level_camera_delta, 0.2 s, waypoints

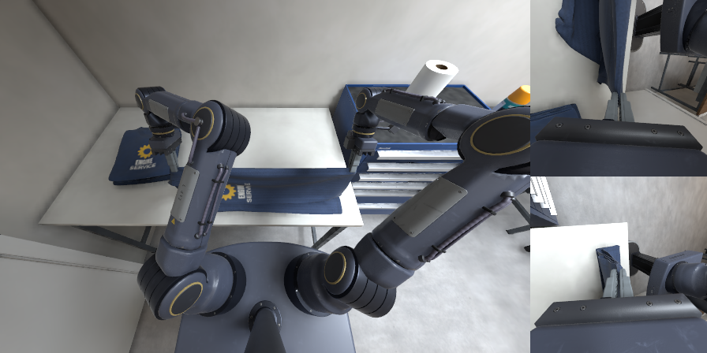R 309 513 364, 0 91 -42, 0 -42 -91, 4. L -321 511 365, 0 91 -42, -1 -42 -91, 3. Base. Head 0 57. Camera 1536, 0 84 54, 100 0 0

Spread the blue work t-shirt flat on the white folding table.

R501519522500500500496 L501519522500500500497 B500500500
